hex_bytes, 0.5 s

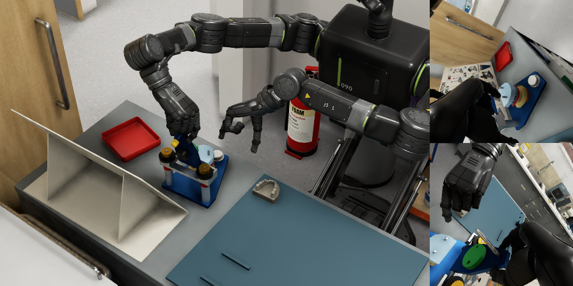R -106 1063 1141, -9 99 -14, 85 0 -53, 20, tips 14 23 124, 14 70 125, 6 45 63, -10 43 56, -22 42 51. L 31 1141 1196, -23 91 -35, 85 1 -53, 55, tips 15 1 125, 15 -95 125, 6 -44 74, -10 -41 65, -21 -39 59. Base. Camera 1293, -2 69 72, 100 2 0

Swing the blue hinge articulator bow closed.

8EB7F97AF80E8567FDF3A800800800800800800800800800800800800800800800879C177948057DE81C6C280080080080080080080080080080180580F7FD80380C800800800
